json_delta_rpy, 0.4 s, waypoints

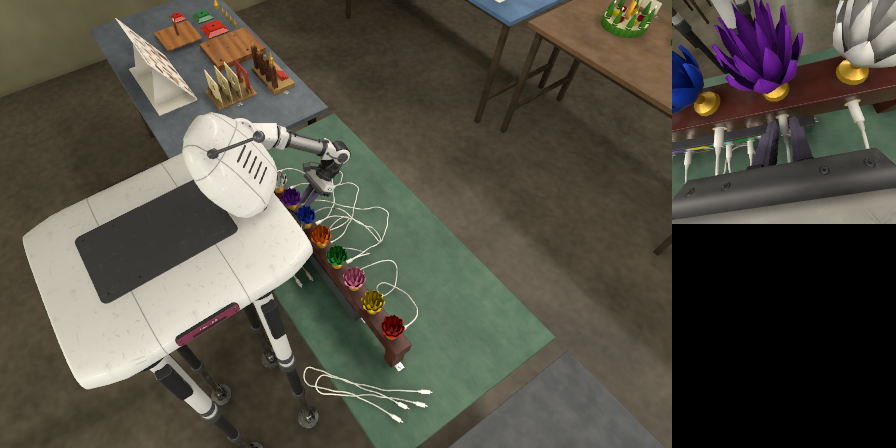R 464 249 934, -68 1 -73, 1 100 0, 17. Base. Camera -5 -652 2248, 32 47 -82, 82 -58 -2

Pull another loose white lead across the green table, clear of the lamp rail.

{"arm": {"position": {"x": 3.0, "y": -0.4, "z": 2.1}, "rotation": {"roll": 0.0, "pitch": -0.1, "yaw": -0.1}, "grip": 0.26}, "base": {"forward": 0.2, "left": 0.0, "turn_left": 0.0}}
